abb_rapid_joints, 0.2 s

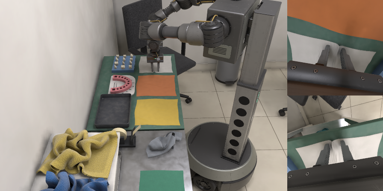R joints 82 6 -123 58 -57 10 28, 604 -146 14, 1 0 -100, -87 -50 0, 30. L joints 80 -2 -117 72 -62 -2 -74, 511 22 14, 0 0 -100, 87 49 0, 30. Torso joints 760. Base. Camera -290 1433 1096, 42 -65 -63, -86 -51 -5
T_ROB_R: MoveAbsJ [82.2,5.9,-123.2,58.1,-56.7,10.0,27.7], vmax, fine, tool0;
T_ROB_R: g_MoveTo 30.2;
T_ROB_L: MoveAbsJ [80.3,-2.3,-116.6,72.5,-62.0,-1.8,-73.9], vmax, fine, tool0;
T_ROB_L: g_MoveTo 29.8;
Set_torso [760.1];
Set_base [0.0,0.0,0.0];

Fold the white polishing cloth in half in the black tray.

T_ROB_R: MoveAbsJ [81.9,5.7,-123.4,57.4,-56.2,10.2,27.3], vmax, fine, tool0;
T_ROB_R: g_MoveTo 29.3;
T_ROB_L: MoveAbsJ [80.0,-2.4,-116.9,72.0,-61.8,-1.7,-74.3], vmax, fine, tool0;
T_ROB_L: g_MoveTo 28.8;
